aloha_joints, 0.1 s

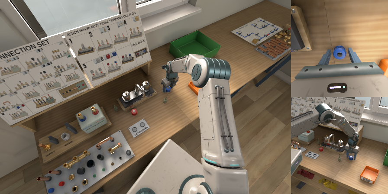R joints -38 67 11 71 -15 43 -21, 507 443 11, 0 1 -100, 96 -27 0, 57. Torso joints 589. Base. Head 41 58. Camera -25 196 797, 40 35 -85, 66 -75 0
[-0.669, 1.170, 0.194, 1.242, -0.258, 0.745, -0.361, 0.52, 0.589, 0.000, 0.000, 0.000, 0.718, 1.012]

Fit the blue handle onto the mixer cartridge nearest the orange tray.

[-0.669, 1.176, 0.196, 1.229, -0.257, 0.761, -0.364, 0.16, 0.589, 0.000, 0.000, -0.001, 0.716, 1.011]
